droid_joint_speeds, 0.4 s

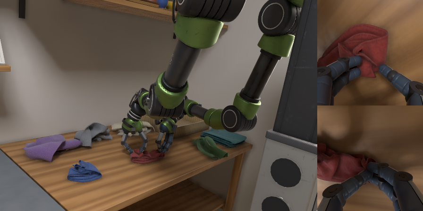R joints 16 9 80 51 -102 80, 504 -227 28, 0 20 -98, 0 -98 -20, 0, tips 0 -4 144, 12 4 147, -12 3 147. L joints -36 33 51 -26 -80 -95, 553 -109 35, -17 -17 -97, 69 68 -25, 28, tips 0 23 145, 12 -23 146, -12 -22 146. Torso joints 697. Base. Camera -266 745 533, 63 -74 -23, -74 -66 13

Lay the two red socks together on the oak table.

[0.00, 0.00, 0.00, 0.00, 0.00, 0.00, 1.00, 0.000, 0.000, 0.000, 0.000, 0.000, 0.000, 0.000, 0.000, 0.000, -0.02, -0.01, 0.01, 0.00, -0.01, 0.01, 0.86, 0.000, -0.014, 0.002, 0.000, 0.014, 0.002, 0.000, 0.013, 0.002, 0.000, 0.000, 0.000, 0.000]
